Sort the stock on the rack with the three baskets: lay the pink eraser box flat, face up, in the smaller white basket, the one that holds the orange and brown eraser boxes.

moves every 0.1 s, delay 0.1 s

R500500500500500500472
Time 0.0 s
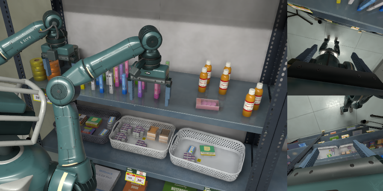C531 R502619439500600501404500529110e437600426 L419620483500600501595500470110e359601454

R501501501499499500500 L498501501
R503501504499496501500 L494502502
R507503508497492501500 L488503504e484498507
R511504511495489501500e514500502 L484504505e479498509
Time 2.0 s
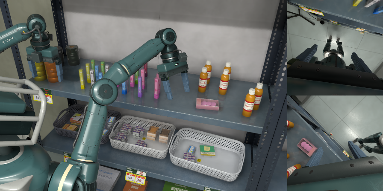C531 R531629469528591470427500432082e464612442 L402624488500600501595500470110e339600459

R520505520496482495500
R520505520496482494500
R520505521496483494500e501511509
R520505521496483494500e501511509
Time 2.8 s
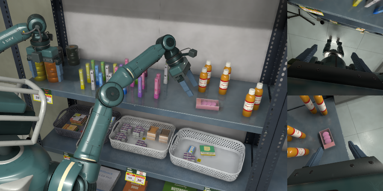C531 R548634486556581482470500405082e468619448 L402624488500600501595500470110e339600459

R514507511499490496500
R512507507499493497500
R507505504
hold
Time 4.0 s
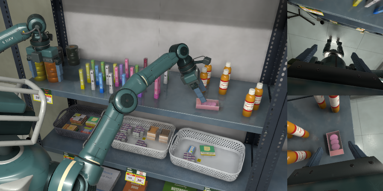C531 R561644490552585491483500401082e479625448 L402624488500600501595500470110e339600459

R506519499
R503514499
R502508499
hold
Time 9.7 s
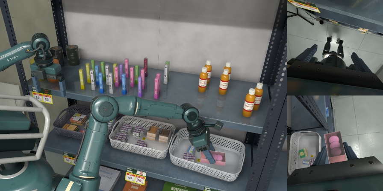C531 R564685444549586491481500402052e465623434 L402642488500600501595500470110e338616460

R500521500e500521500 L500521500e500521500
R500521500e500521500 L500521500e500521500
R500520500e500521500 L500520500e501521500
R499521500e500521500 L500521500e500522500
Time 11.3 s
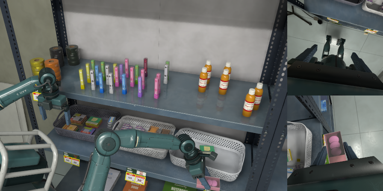C531 R564720444549586491481500402052e465659434 L402678488500600501595500470110e338652460

Re500503500
hold
hold
hold
hold
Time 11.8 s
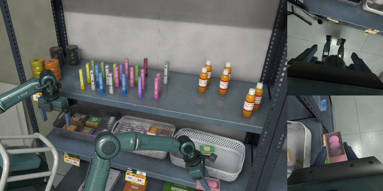C531 R564721444549586491481501402052e465661434 L402679488500600501595500470110e339655459

R498501506499500499500
R496501514499501497500
R492501525498501495500
R488500534498501493500
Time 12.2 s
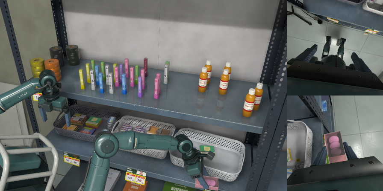C531 R563722448552585490481500402052e463662436 L402679488500600501595500470110e339655459

R484498541498501492500
R479497544498500491500
R475496545498499492500e470516521
R473496545499499493500
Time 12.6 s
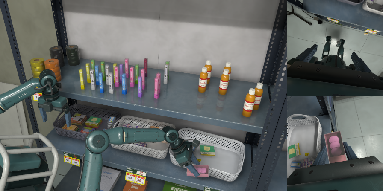C531 R555721465562578487480499402052e453669447 L402679488500600501595500470110e339655459

R472496544500499496500
R471499544500499498500e482512511
R470501544e491505505
R471501543500501501500e499501502
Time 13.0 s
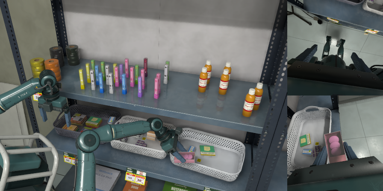C531 R543719484566574487481500402052e442675453 L402679488500600501595500470110e339655459

R472502543500501502500e502506505
R472504544500500503500e503513510
R472506545501500503500e504517514
R473507545501501502500e507520515
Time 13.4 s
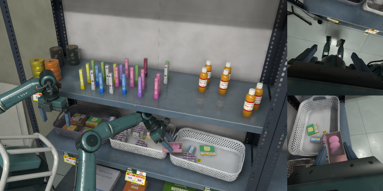C531 R530720502564576487480499402052e442678456 L402679488500600501595500470110e339655459

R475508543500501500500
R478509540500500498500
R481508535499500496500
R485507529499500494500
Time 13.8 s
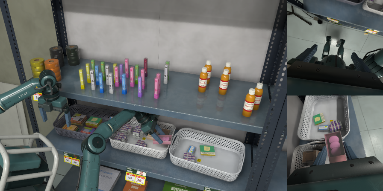C531 R520723519564575486479500402052e445688462 L402679488500600501595500470110e339655459

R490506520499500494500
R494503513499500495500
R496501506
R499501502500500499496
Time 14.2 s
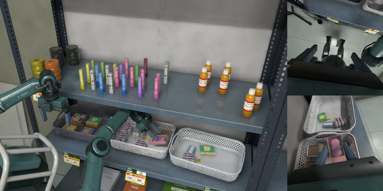C531 R516725527570570484478500402048e448697467 L402679488500600501595500470110e339655459

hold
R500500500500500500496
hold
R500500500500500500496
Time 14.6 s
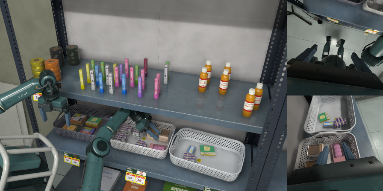C531 R515725527570569484478500402043e448697467 L402679488500600501595500470110e339655459

R500500500500500500525
hold
hold
hold
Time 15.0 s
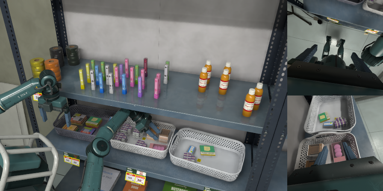C531 R515725527570569484478500402053e448698467 L402679488500600501595500470110e339655459

hold
hold
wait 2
R501502500501500502500
R502505499501500505500
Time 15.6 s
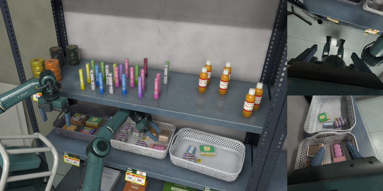C531 R515725527570570484478500402068e448698467 L402679488500600501595500470110e339655459

R503510498502499509500
R504513498503499512500
R505516498504499515500e515499500
R505517499504499518500e519503499
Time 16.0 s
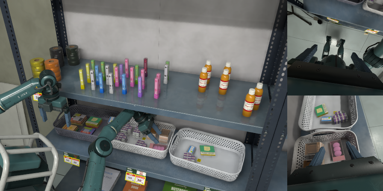C531 R517730527560579487479500402068e451696466 L402679488500600501595500470110e339655459

R503518499504499518500e520504499
R502518499504500517500e521504498
R501517499503500515500e517506498
R500517499503500513500e513506500
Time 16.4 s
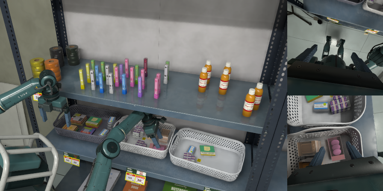C531 R518737526538592492480500402068e459697466 L402679488500600501595500470110e339655459

R499519500502500509500
R499520500501500506500
R499517500501500504500
R500513500
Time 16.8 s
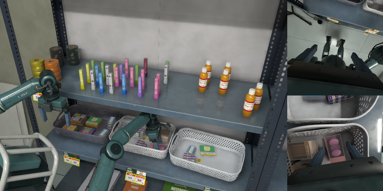C531 R518745526526596495481500402068e463700466 L402679488500600501595500470110e339655459

R500507500
hold
hold
R500499500500500500496
hold
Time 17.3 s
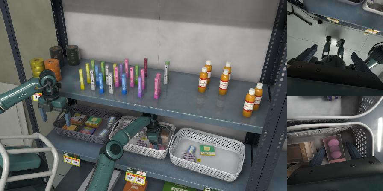C531 R518748526525597495480500402068e462701467 L402679488500600501595500470110e339655459

R500500500
R500500500500500500496
hold
R500500500500500500496
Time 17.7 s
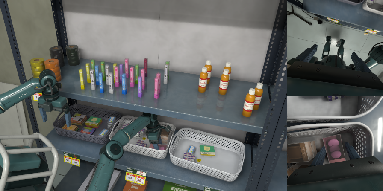C531 R518748526525597495480500402060e462701467 L402679488500600501595500470110e339655459

hold
R500500500500500500496
hold
R500500500500500500496
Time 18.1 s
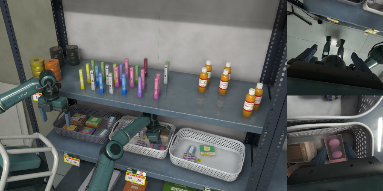C531 R518748526525597495480500402053e462701467 L402679488500600501595500470110e339655459

hold
R500500500500500500496
hold
R500500500500500500505
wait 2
R500495500
R500489501
R499485503500501500500
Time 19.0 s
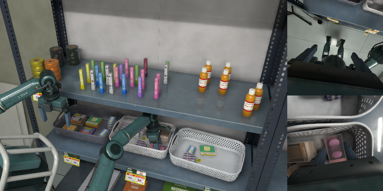C531 R518747526525597495480500402052e463700467 L402679488500600501595500470110e339655459

R499487505
R499496506500502500500
R499505506500502500500
R499511505
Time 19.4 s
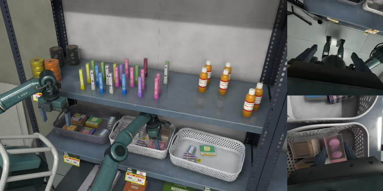C531 R518742528525597495479500402052e468703466 L402679488500600501595500470110e339655459

R500512502
R500511500
R499508500
hold
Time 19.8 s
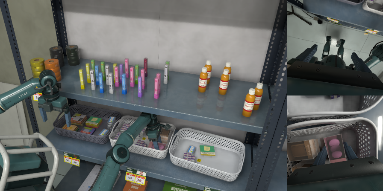C531 R517747529525597494478500402052e469705467 L402679488500600501595500470110e339655459

hold
hold
R500502500500501500510
hold
R501502500500500500500
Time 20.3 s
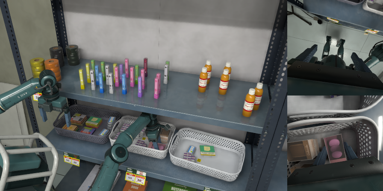C531 R517748529525597494478500403052e468705467 L402679488500600501595500470110e339655459

hold
R500496500
R499490501
R500481500500499499500
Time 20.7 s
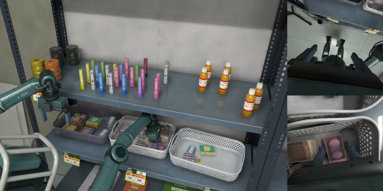C531 R517748529525597494478500403062e468705467 L402679488500600501595500470110e339655459

R501472497499498498500
R501469495499497496500
R501474492499494493500
R500480491499493492500
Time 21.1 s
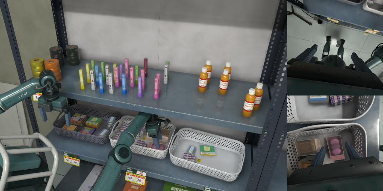C531 R518738528528596494480500402062e471703465 L402679488500600501595500470110e339655459

R500488492499496495500e471490502
R501496497499499498500e489506504
R501501500e496511505
Re497510503
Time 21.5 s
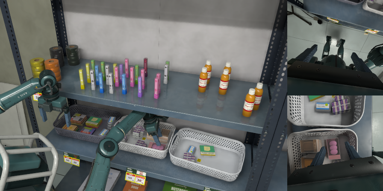C531 R518732525536593495486500401062e458697466 L402679488500600501595500470110e339655459

Re498510503
Re499512503
Re500512503
Re500510502
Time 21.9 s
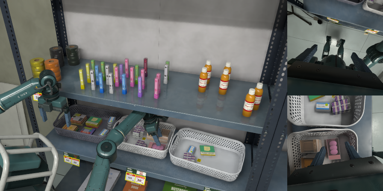C531 R518732525536593495486500401062e457702468 L402679488500600501595500470110e339655459

Re501510502
Re502511502
R500500500e503511502
R500499500500499499540e499511502
